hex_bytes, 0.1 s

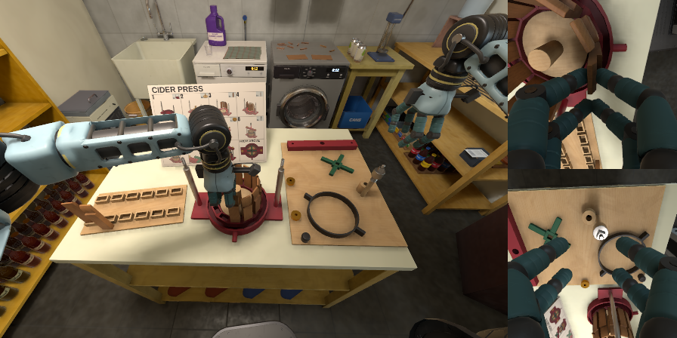R 396 322 412, -1 100 -1, -5 -1 -100, 45, tips 19 -30 131, 19 30 131, -19 30 131, -19 -30 131. L -75 432 289, 2 100 1, -2 1 -100, 2, tips 19 9 130, 19 -10 130, -19 -5 131, -19 5 131. Base. Head -6 48. Camera 1426, 0 74 67, 100 0 0

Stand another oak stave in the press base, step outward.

80080080080080080099D8008008008008008008008008008008008007FE80681E800800800FFF800800800800800800800800800800800800800800800800800
